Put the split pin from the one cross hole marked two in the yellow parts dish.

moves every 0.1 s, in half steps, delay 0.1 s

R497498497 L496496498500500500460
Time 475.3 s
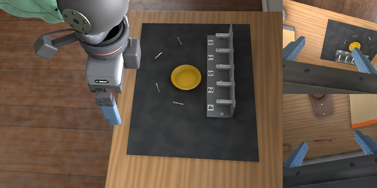C559 R522632198500600500510500599110e485630090 L477633331500600500510500599110e360595375

L513506510500500500460
L540520529500500500460
L563534544500500500460
L572542552500500500460
L576546557502500499460
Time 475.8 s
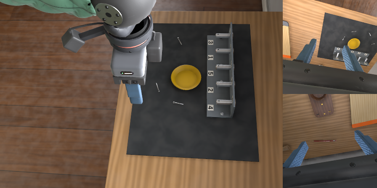C559 R522632198500600500510500599110e485630090 L487639338499600500510500599051e366597377

L574546555502500499476
R495494497 L573548554e572522505
L573552554e572518503
L571554551e568518501
L568558550e568516498
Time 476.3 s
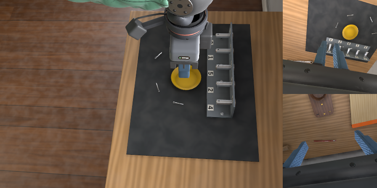C559 R522632198500600500510500599110e485630090 L510655354499600500510500599017e386604379

L564564549500500497500e566514495
L560570544
L551576536
L540580529
L524572519
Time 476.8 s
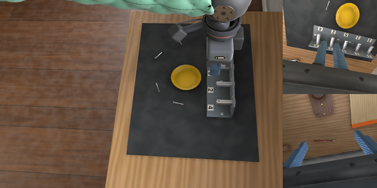C559 R522632199500600500510500599110e485630090 L525673365499600499510501599017e397607378

L510560510
L503536503
L499512498
hold
hold
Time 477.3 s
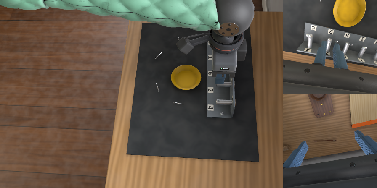C559 R522632198500600500510500599110e485630090 L528685367500600500510500599017e402612379

L496496498
hold
hold
L493492498
hold
hold
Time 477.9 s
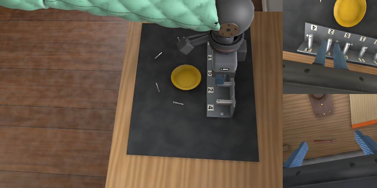C559 R522632199500600500510500599110e485630090 L528685367500600500510500599017e401612379

hold
L497510500
L499524498
L497526500
L497518500
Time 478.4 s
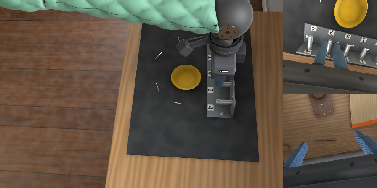C559 R522632198500600500510500599110e485630090 L528688367500600500510500599017e402613379

L496506498
L496498498502500499500
L496494498
hold
hold
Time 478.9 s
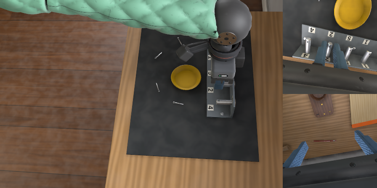C559 R522632198500600500510500599110e485630090 L528691367500600500510500599017e402614379

hold
L496496498500500500483
hold
hold
hold
L496492498
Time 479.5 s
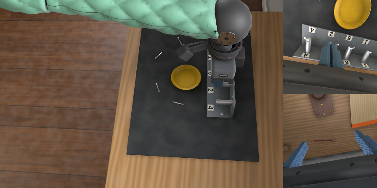C559 R522632199500600500510500599110e485630090 L528690367500600500510500599003e402614379

L496486498
L496474498
L496464498
L496460498e515474487
L494460499e515474487
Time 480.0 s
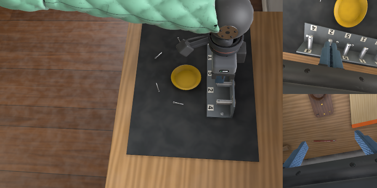C559 R522632199500600500510500599110e485630090 L528685367501600500510500599003e402612379

L497466500e518482490
L497482500
hold
hold
hold
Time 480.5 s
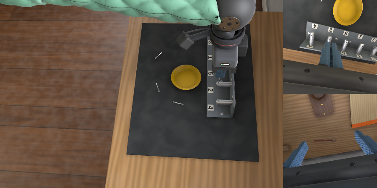C559 R522632199500600500510500599110e485630090 L528681367500600500510500599003e401609378

hold
L495494497
hold
L497494497
hold
hold
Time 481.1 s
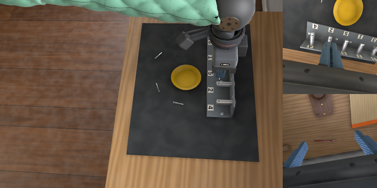C559 R522632199500600500510500599110e485630090 L528680367500600500510500599003e401609378

hold
L484494506499500496500e493530511
L472492510500500490500e472554523
L469492513500500487500e465548521
R497496500 L472492510500500487500e471522511
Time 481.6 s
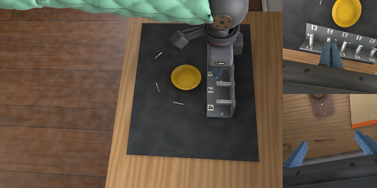C559 R522632198500600500510500599110e485630090 L525680368504600500510500599003e396616381

L474496509498498488500e472510507
R499498496 L477498506498500488500e474508506
L479498507500500487500e476496502
L479498507500500487500
L472500510499500483500e461474496
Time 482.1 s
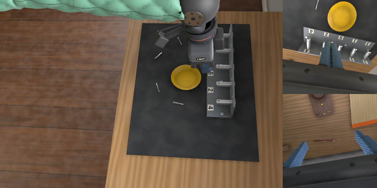C559 R522632198500600500510500599110e485630090 L520680371516599498510500600003e385617383

L465506514498500476500e442466493
L458512519496500470500e431468492
L459522516497500471500e438484494
L469528513499500477500e459496498
L482532507499500486500e486510501
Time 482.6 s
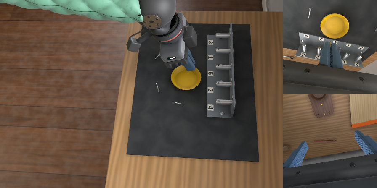C559 R522631198500600500510500599110e485630090 L511684375537593496510500600003e366606380

L493522504
hold
R496496495
hold
L496494498
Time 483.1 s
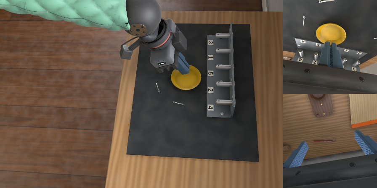C559 R522632199500600500510500599110e485631090 L509689377543590496510500600003e362606380

L496496498
R497498500 L499500498
L499510498
L496518498500502500500
L496518498
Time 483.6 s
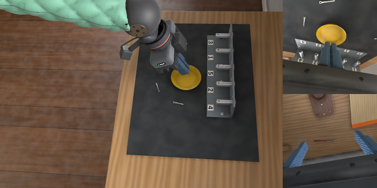C559 R522632199500600500510500599110e485631090 L509690377543590496510500600003e362606380

L499510498500500497500
R497496497
hold
hold
hold
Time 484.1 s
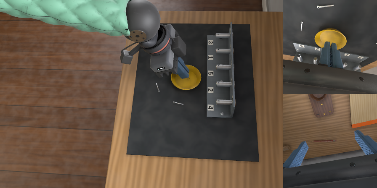C559 R522632198500600500510500599110e485631090 L509693377544590495510500599003e363607381

hold
hold
hold
L499498498
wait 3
L497494500500500500530
hold
hold
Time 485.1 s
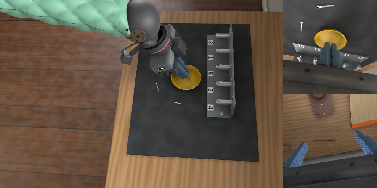C559 R522632199500600500510500599110e485631090 L509694377544590495510500599003e363607381

hold
hold
hold
L497490497500500503500
L495468497502500512500
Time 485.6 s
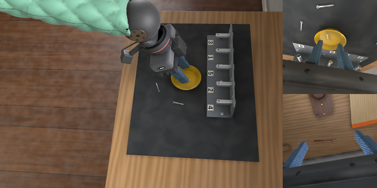C559 R522632199500600500510500599110e485631090 L509693377543590495510500599033e363607381

L493450498504500520500
L492446499503500529500
L492452499503500532500
L490454500504500533500
L489452499504500533500e562508503
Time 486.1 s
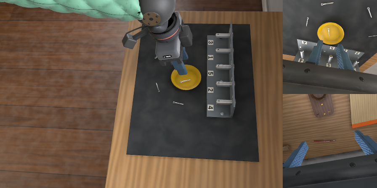C559 R522632198500600500510500599110e485631090 L508683377525597497510500599033e369607381

L489444499504500533500e562504500
L490448498502500527500
L493470498501500514500
hold
hold
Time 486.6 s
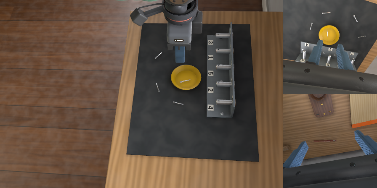C559 R522632198500600500510500599110e485630090 L506672377500600500510500599033e379605380

hold
hold
hold
L497496497
hold
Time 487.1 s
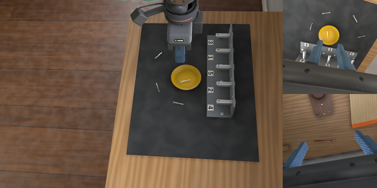C559 R522632198500600500510500599110e485630090 L506672377500600500510500599033e379605380

hold
hold
hold
hold
hold
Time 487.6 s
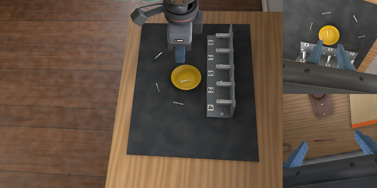C559 R522632199500600500510500599110e485630090 L506672377500600500510500599033e379605380

done
